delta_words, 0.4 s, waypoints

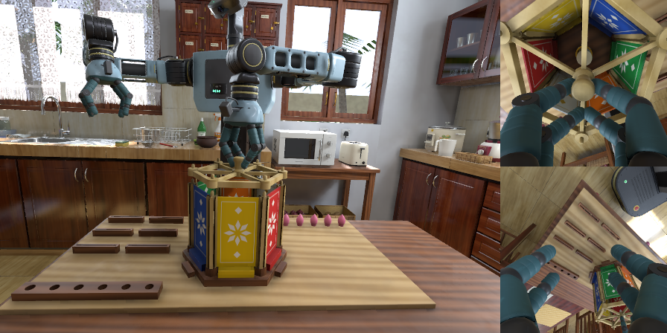R -397 4 717, 11 99 -12, 72 0 69, 60, tips 19 -38 131, 19 38 131, -19 38 131, -19 -38 131. L -14 102 564, 0 100 0, -90 0 43, 12, tips 19 13 131, 19 -14 131, -19 -4 128, -19 7 128. Base. Camera 347, 1 20 98, 100 -4 0

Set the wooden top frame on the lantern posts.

R right 0 open 1t500499500i500501500m500501500r500499500 L left 1 down 14 tipaway 0 close 12t500485493i500525488m500516490r500485492 B500500500
